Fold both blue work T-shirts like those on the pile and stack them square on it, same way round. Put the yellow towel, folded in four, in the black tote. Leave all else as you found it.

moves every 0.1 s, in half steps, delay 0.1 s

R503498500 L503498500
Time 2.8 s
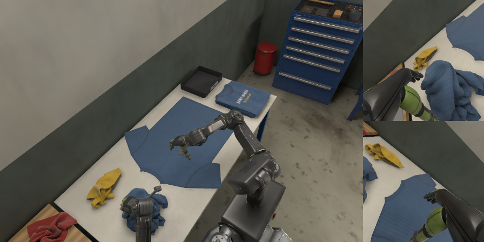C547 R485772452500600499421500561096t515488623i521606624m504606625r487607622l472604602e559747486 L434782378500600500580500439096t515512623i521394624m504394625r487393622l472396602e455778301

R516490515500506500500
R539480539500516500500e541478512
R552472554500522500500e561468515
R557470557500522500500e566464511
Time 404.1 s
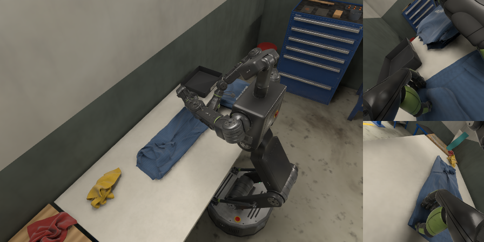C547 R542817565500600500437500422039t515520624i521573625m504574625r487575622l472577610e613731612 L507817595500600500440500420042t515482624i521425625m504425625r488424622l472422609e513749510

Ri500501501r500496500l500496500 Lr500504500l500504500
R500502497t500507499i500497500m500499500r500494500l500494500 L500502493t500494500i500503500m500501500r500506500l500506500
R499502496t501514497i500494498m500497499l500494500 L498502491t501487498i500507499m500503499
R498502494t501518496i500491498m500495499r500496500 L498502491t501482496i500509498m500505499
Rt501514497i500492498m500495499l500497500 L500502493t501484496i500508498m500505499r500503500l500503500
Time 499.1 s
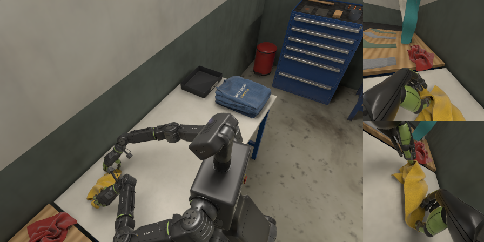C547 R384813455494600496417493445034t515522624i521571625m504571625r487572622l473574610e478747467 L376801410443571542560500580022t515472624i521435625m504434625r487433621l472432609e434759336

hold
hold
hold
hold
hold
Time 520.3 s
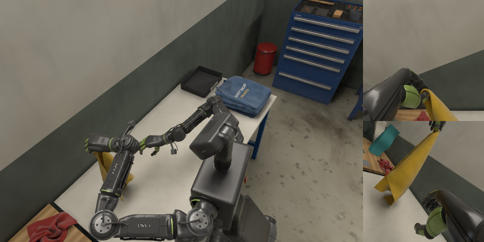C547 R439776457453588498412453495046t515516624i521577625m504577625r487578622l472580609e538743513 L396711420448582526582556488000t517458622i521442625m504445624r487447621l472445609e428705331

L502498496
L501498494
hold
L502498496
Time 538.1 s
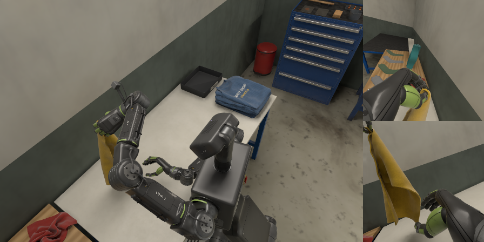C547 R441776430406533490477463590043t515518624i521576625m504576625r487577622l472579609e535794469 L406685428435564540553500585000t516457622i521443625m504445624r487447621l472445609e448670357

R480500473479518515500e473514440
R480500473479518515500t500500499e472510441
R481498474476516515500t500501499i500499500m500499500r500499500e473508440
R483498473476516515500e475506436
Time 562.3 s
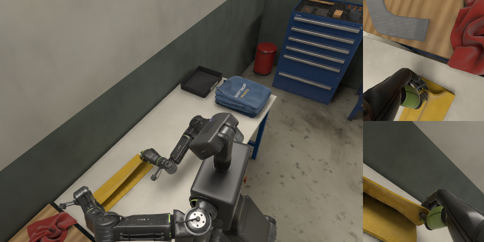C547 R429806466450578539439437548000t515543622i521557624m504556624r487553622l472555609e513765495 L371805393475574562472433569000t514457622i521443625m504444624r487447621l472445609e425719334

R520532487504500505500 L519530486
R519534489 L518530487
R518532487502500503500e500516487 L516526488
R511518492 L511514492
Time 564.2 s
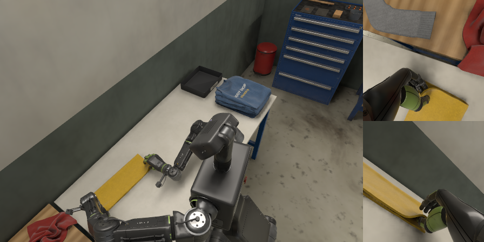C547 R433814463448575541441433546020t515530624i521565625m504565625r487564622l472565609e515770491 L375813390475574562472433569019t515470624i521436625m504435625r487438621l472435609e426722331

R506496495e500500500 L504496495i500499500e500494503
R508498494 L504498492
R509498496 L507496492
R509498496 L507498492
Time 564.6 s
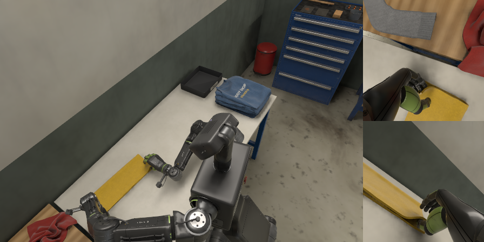C547 R434814463448575541441433546025t515527624i521567625m504567625r487568622l472569609e515770491 L376813390475574562472433569026t515473624i521433625m504433625r487433621l473431609e426721331

R511498494 L507496492
R514498489 L510496487
R523498483 L516496481
R526496481 L518498477
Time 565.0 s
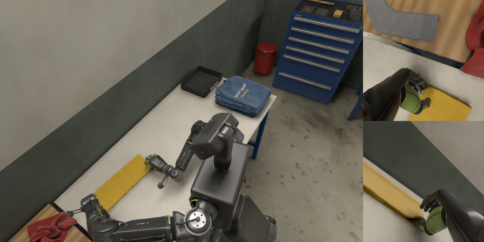C547 R436814461448575541441433546025t515527624i521567625m504567625r487568622l472569609e516771491 L377813387475574562472433569025t515473624i521433625m504433625r487433621l473431609e426720328

R526496481 L517496475
R526496481e499504496 L517496475e505504469
R527494485l501501500 L517494480500502500500i500499500m500499500r500499500l500499500e504504472
R527482500496500495500 L514484482494510499500e503498483
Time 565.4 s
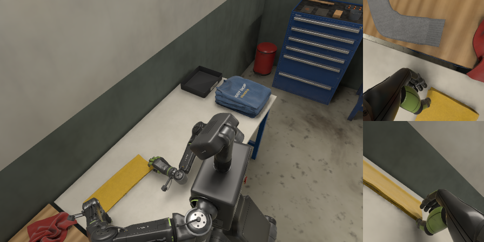C547 R442814457448575541441433546025t515527624i521567625m504567625r487568622l472569609e517773490 L381812382475574562472433569025t515473624i521433625m504433625r487432621l473431609e427719322

R529470516490502490500t500499500i500501500m500501500r500501500l500502500 L509470488489522498500t500501500r500499500l500499500e500486500
R529462526489502488500 L508464494486528498500l500499500e501482504
R529462526490502487500t500498500i500502500m500502500r500502500l500502500 L509464496484528499500t500502500i500499500m500499500r500499500l500498500e499488506
R529462526490502487500 L511464494486528498500
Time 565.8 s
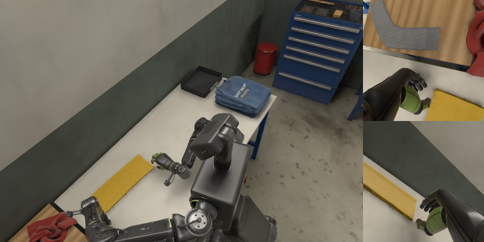C547 R448808460454581537437441550027t515526624i521568625m504568625r487569622l472571609e520769495 L383807380486579559483439578027t515474624i521432625m504432625r487431621l473429609e427716320

R529462526489504488500t500498500i500502500m500502500r500502500l500502500 L508464491486528498500t500502500i500498500m500498500r500498500
R529464523489504488500i500501500 L511466492486528498500
R528462524492502489500 L511468494486528498500t500502500i500498500m500498500r500498500l500499500
R525468527493502490500 L504474499488530504500
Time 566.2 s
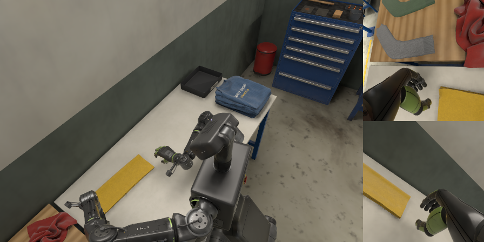C547 R454800465462587531433451556031t515524624i521570625m504570625r487571622l472572609e526763502 L385800378499585552499448585031t515476624i521430625m504430625r487430621l473428609e428713320

R521472529495502494500 L499480506490534507500r500499500l500498500
R519474529496500495500 L499484508490534507500
R517474530495500496500e527464523 L499484508492534509500t500501500i500499500m500499500r500499500l500498500e498504504
R517476530495502496500 L499484508492536509500
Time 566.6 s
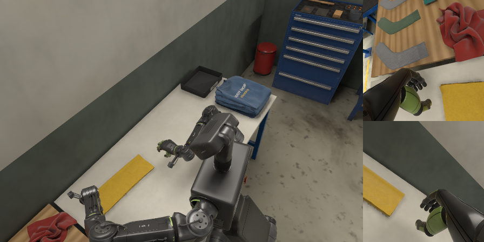C547 R458794471467590528431456558031t515524624i521570625m504570625r487571622l472573609e532757507 L385796379507589544523455586033t515477624i521429625m504429625r487428621l473426609e428710322

R517476527496502495500 L498486507493534508500t500502500i500498500m500498500r500498500
R517474527495500494500 L497484510493534508500r500499500l500499500
R519474529495500494500 L499486508492536509500t500502500r500499500l500499500
R519474529496500495500 L499484508492536509500i500499500r500499500
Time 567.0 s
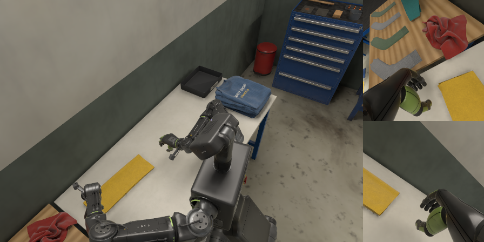C547 R462790477470592525430461560031t515524624i521570625m504570625r487571622l472573609e539749511 L385793380513592537548462579037t515479624i521427625m504427625r487427622l473425609e428709322

R519476529496500495500 L499484508492534509500t500502500i500499500m500499500l500498500
R517474530496502495500 L499484508492534509500r500499500
R519474529495502496500 L500486507493534508500i500499500m500498500r500498500
R519474529495500496500 L499486508494536509500i500499500
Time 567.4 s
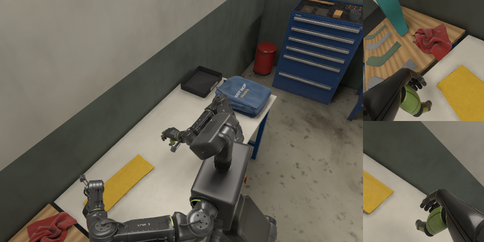C547 R466784484474594522429466562031t515524624i521570625m504570625r487571622l472573609e547742514 L384791382515595527569470566039t514480624i521426625m504426625r487426622l473423609e428707323

R517476530496500495500 L499484508493534510500t501501500i500498500m500498500l500499500
R516474528495502494500 L500484507492534509500
R517474527495502494500 L500486507492536509500t500502500r500499500l500498500
R519476529496500495500 L498486507492536509500e501500492
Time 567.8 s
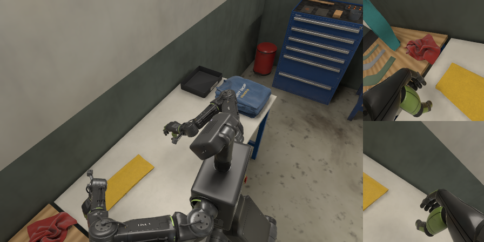C547 R469779490478596519428471563031t515524624i521570625m504570625r487571622l472573609e555735515 L384788384515597517586478547042t515481624i521424625m504424625r487424622l472422609e428706323

R519476529496500495500 L498484507493534508500t500502500i500499500m500499500r500498500
R516474528496502495500 L500486507493534508500
R516474528495502496500 L500486507492534509500t500502500i500498500m500498500l500499500
R519474529495500496500 L500486507492534509500
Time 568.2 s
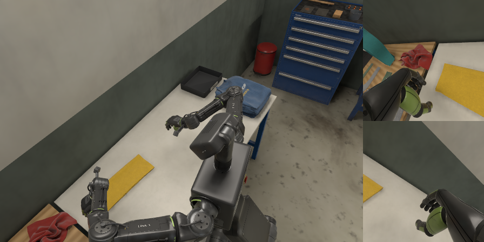C547 R473775497482597516428476565031t515524624i521570625m504570625r487571622l472573609e563729515 L383785385513599507596486523045t515483624i521424625m504423625r487422622l472421609e429705321

R517476527496500495500 L500486507493532508500
R511484514 L501490502496520505500
hold
hold
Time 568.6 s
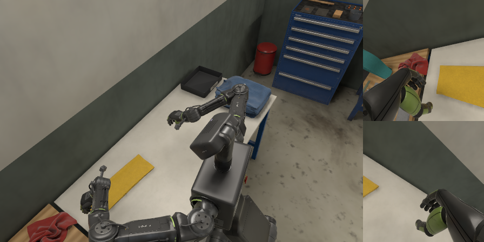C547 R476771501484598514427479565031t515524624i521570625m504570625r487571622l472573609e570725513 L383783386509600501599491505047t515484624i521422625m504422626r487422622l472420610e429704320

hold
hold
hold
R502500496
R502500496
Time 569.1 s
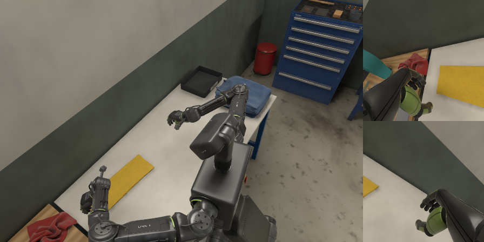C547 R475771501484598514427479565031t515524624i521570625m504570625r487571622l472573609e570725513 L383783386509600501599491505047t515484624i521422625m504422626r487422622l472420610e429704320

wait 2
L502500496
L502500493 B500500498
L503498488 B501500496
L503496483500498500500 B501500494
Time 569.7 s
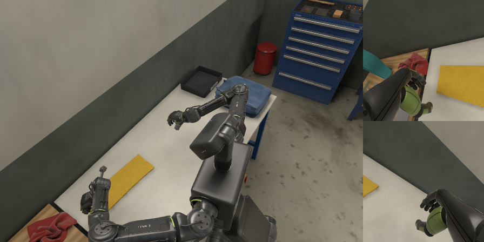C547 R476771501484598514427479565031t515524624i521570625m504570625r487571622l472573609e570725513 L383784386509600501599491505047t515484624i521422625m504422626r487422622l472420610e429704320

L503498480500496500500 B502501492
L505498476500496500500e505494486 B502501490
L504498472500496500500e507490482 B502501488
L505498469500494500500e506496478 B502501486
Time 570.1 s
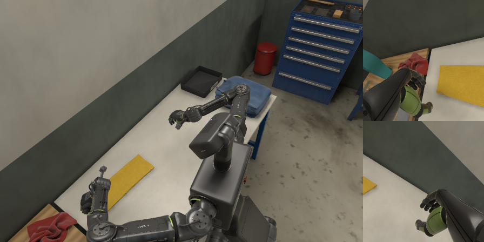C547 R478771503484598514429479567031t515524624i521570625m504570625r487571622l472573609e572725513 L383783386509600501599491505047t515484624i521422625m504422626r487422622l472420610e428704319

L508498464500494500500 B503501484
L507498462500494500500 B503501483
L506498458500492500500 B503501482
L507498455500492500500 B504501481
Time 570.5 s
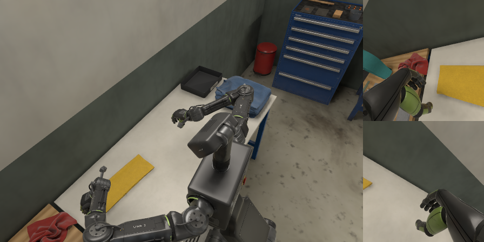C547 R482771505485598515432479570031t515524624i521570625m504570625r487571622l472573609e577725511 L383783386509600501599491505047t515484624i521422625m504422626r487422622l472420610e425703318

L510498453500492500500 B504501480
L509500451500490500500 B504501478
L509500448500490500500 B504501477
L511498447500490500500e515498459 B504502476
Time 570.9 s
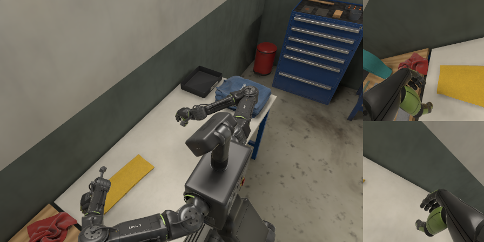C547 R488771508486598516436479574031t515524624i521570625m504570625r487571622l472573609e583725508 L383783386509600501599491505047t515484624i521422625m504422626r487422622l472420610e422704317

L511498447500490500500 B504502476
L510498446500490500500 B505502476
L510498446499490498500 B505501476
L509498448499492498500 B504501476
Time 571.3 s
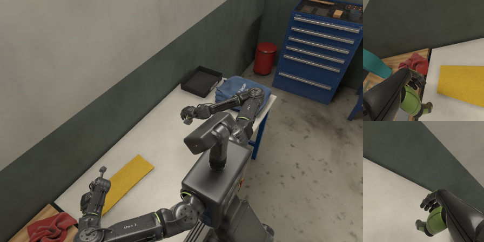C547 R495771511487598517442479579031t515524624i521570625m504570625r487571622l472573609e590725505 L383783385508600501599492506047t515484624i521422625m504422626r487422622l472420610e418705316

R502498499 L511498447500492500500 B504501476
L512498446500490500500 B505502476
L509498448500490500500 B505502477
L506500451500492500500 B504501478
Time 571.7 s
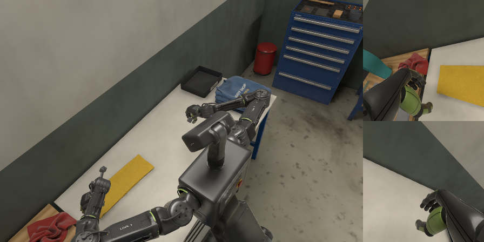C547 R503771514488598518448479583031t515524624i521570625m504570625r487571622l472573609e597725501 L383783386509600501599491505047t515484624i521422625m504422626r487422622l472420610e415708314

L507500452500492500500 B504501479
L511498454500492500500 B504501479
L509498458498492501500 B503501481
L509498461498492501500 B503501482
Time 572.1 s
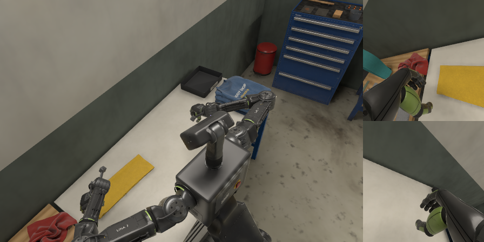C547 R509771516490598518453479586031t515524624i521570625m504570625r487571622l472573609e602725497 L382783386509600501599491505047t515484624i521422625m504422626r487422622l472420610e413712312

L508498464500494500500 B503501484
L506498468500494500500 B503501485
L504498472500494500500 B502501488
L505498476500496500500 B502501489
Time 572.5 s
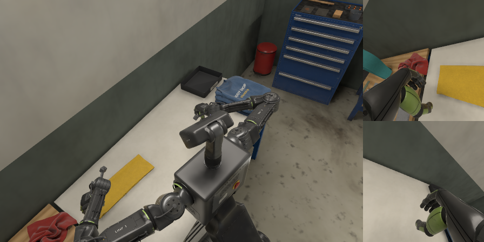C547 R515771518491598519458479588031t515524624i521570625m504570625r487571622l472573609e607725493 L383783386508600501600492505047t515484624i521422625m504422626r487422622l472420610e412716312

L505498479499496498500 B502501491
L503498483 B501500493
L502500489500498500500 B501500495
hold
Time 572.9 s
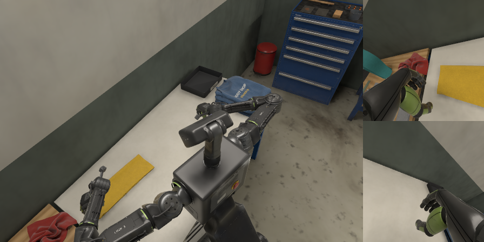C547 R517771518491598519460479589031t515524624i521570625m504570625r487571622l472573609e609725491 L382783386509600501599491505047t515484624i521422625m504422626r487422622l472420609e412718311

L503498498 B500500499
hold
hold
hold
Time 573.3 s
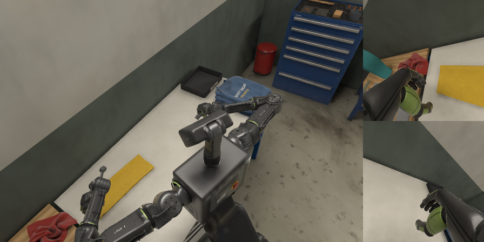C547 R518771518491598519461479589031t515524624i521570625m504570625r487571622l472573609e609725491 L383783386509600501599491505047t515484624i521422625m504422626r487422622l472420610e412719311

hold
L497502502501514502500r500499500l500499500
L494506505502530503500t500501500i500499500m500499500
L494508505504536505500l500499500
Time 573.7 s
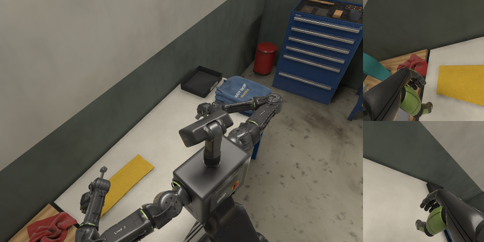C547 R518771518491598519461479589031t515524624i521570625m504570625r487571622l472573609e609725491 L382784386508600501600492498047t515484624i521422625m504422626r487422622l472420610e412719311

L494508505504536505500r500499500l500499500
L494506505504536505500
L494506505504536505500t500501500i500499500m500499500r500498500l500499500
L493508508504536505500
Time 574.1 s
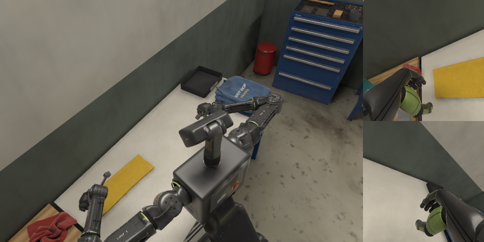C547 R518771518491598519461479589031t515524624i521570625m504570625r487571622l472573609e609725491 L380786388505600501596495471049t515485624i521421625m504421626r487421621l472419610e416723306

L493508508504534505500t500501500i500499500l500499500e513506483
L494506505505534504500e511504484
L494508505505536504500t500501500i500499500m500499500r500499500l500498500e509504488
L495510506502536503500
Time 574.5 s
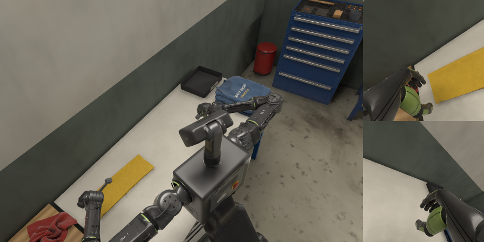C547 R518771518491598519461479589031t515524624i521570625m504570625r487571622l472573609e609724491 L379788389503600503585499447050t515486624i521421625m504420626r487420621l472418610e419725302

L495508506502534503500t500502500i500499500
L492506506504536505500
L494508505504536505500i500499500m501499500r500499500
L494508505504536505500
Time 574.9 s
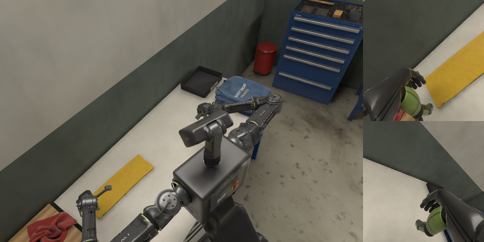C547 R518771518491598519461479589031t515524624i521570625m504570625r487571622l472573609e609725491 L377790391501600504567502426053t515487624i521420625m503420626r487419621l472416610e420725301

L494508505504536505500i500498500m500499500l500499500
L492506506504536505500m500499500
L493506508504536505500t500501500m500499500r500499500
L493508508502536503500
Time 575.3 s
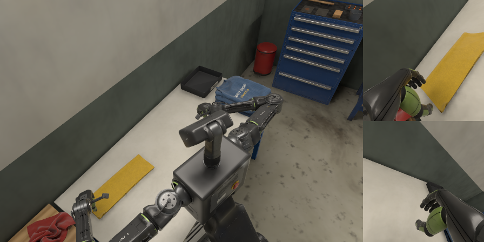C547 R518771518491598519461479589031t515524624i521570625m504570625r487571622l472573609e609725491 L375792392499600507545506411055t515488624i521418625m504418626r487418621l472415610e419725302

L494508505502536503500t500502500m500499500r500499500l500499500
L494508505504536505500
L494508505504536505500i500499500m500499500r500499500
L492512506504536502500
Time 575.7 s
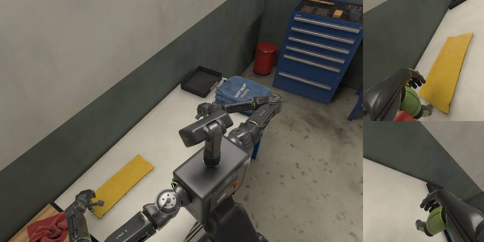C547 R518771518491598519461479589031t515524624i521570625m504570625r487571622l472573609e609725491 L373794394499600509520509402057t515489624i521418625m504418625r487417621l472414610e416724306

L493516508504536499500m500499500r500499500l500499500
L495520506504536499500
L495520506503536500500t500501500i500499500m500499500r500499500
L492518506503538500500
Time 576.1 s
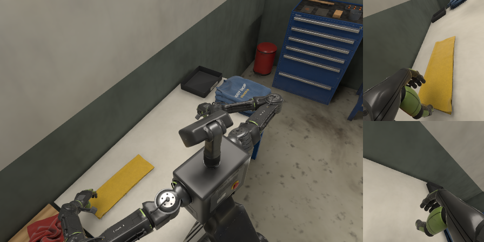C547 R518771518491598519461479589031t515524624i521570625m504570625r487571622l472573609e609725491 L372798395502599512494512401058t515490624i521417625m504417625r487416621l472413609e411723312

Re499500498 L492518506504538499500i500499500m500499500r500499500e476514545
L494518505504536499500e479522545
L495520504503536500500t500501500i499499500m500499500r500499500l501499500e478524548
L495518506503536500500m500499500e479526553
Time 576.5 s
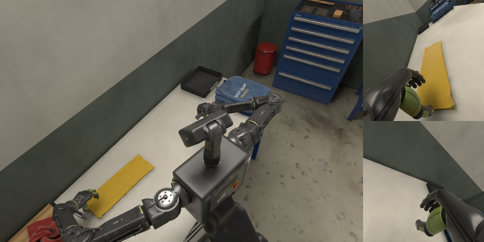C547 R518771518491598519461479589031t515524624i521570625m504570625r487571622l472573609e609725491 L370803396506599514467515407059t515490624i522416625m504416625r487416621l472413610e406725322

L495518506503536500500t501502500i500499500m500499500r500499500e482534553
L494520505503536500500i500499500m500499500e486536555
L494520505502534499500e490534560
L497510502502520499500
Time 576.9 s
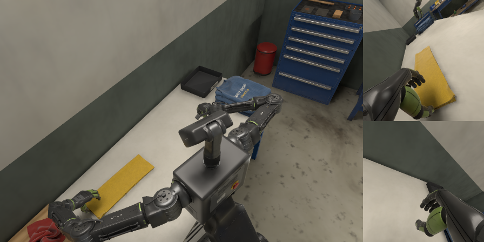C547 R518771518491598519461479589031t515524624i521570625m504570625r487571622l472573609e609725491 L368808398510598514443517420062t515492624i521415625m504415625r487415621l473412609e402732333

hold
hold
hold
hold
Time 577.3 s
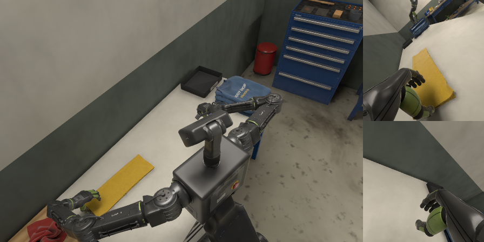C547 R518771518491598519461479589031t515524624i521570625m504570625r487571622l472573609e609725491 L368808398511598514439518423062t515492624i521415625m504415625r487415621l473412609e401735338

hold
L502498503
hold
L501496502500502500500
hold
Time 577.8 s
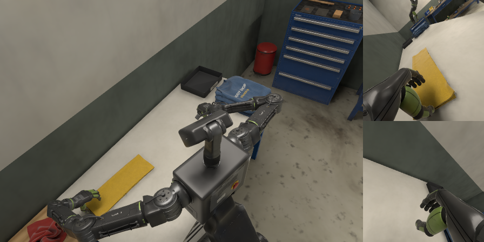C547 R518771518491598519461479589031t515524624i521570625m504570625r487571622l472573609e609725491 L368809399511598514439518423062t515492624i521415625m504415625r487415621l473412609e401735338

hold
L502498499
L503504498
L503512498
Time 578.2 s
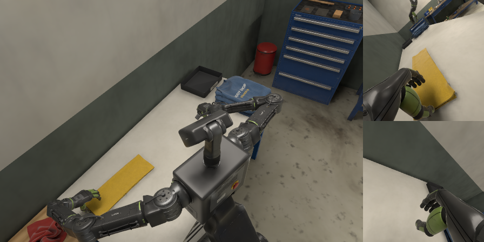C547 R518771518491598519461479589031t515524624i521570625m504570625r487571622l472573609e609725491 L368808399512598514438518424062t515492624i521415625m504415625r487415621l473412609e401735339

L503518498
L503522498
L504522499501498502500e503522500
L504520499e505522496
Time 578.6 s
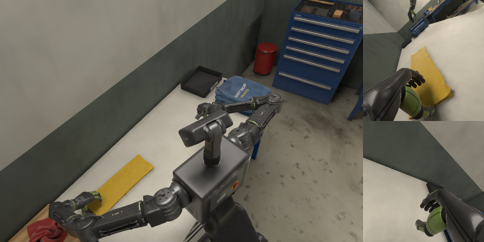C547 R518771518491598519461479589031t515524624i521570625m504570625r487571622l472573609e609725491 L369813398512598514438518424062t515492624i521415625m504415625r487415621l473412610e401737340

L502516496
L502506499
hold
hold
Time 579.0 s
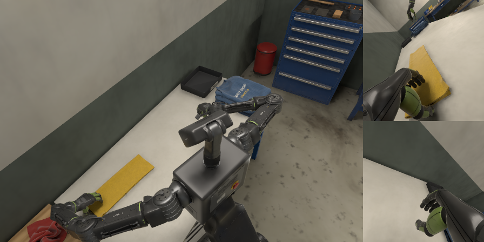C547 R518771518491598519461479589031t515524624i521570625m504570625r487571622l472573609e609725491 L369816398511598515439518423062t515492624i521415625m504415625r487415621l473412609e402740340

hold
L502500499
L502502499
L503502500
L503502500
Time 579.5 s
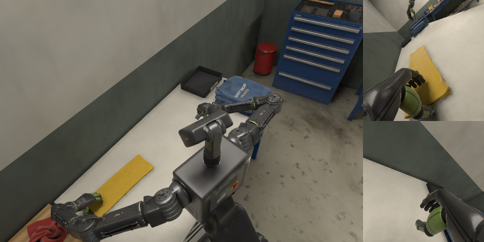C547 R518771518491598519461479589031t515524624i521570625m504570625r487571622l472573609e609725491 L369816398511598515439518423063t515492624i521415625m504415625r487415621l473412609e402740340

L503504500
Lt499499500
hold
hold
hold
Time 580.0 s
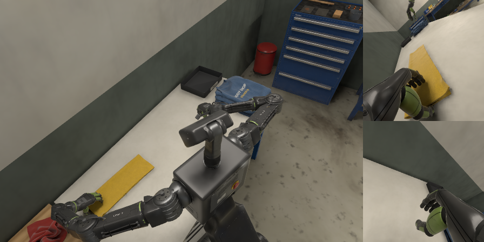C547 R518771518491598519461479589031t515524624i521570625m504570625r487571622l472573609e609725491 L369816399510598514439518423063t516493624i521415625m504415625r487415621l473412609e401740340

Lt499498501
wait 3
L502506499500502500500t498498500
L503506500497502502500
L503504500496502501500t499499500i500502500m500501500r500506500l500506500
L504502502t500494500i500505500m500502500
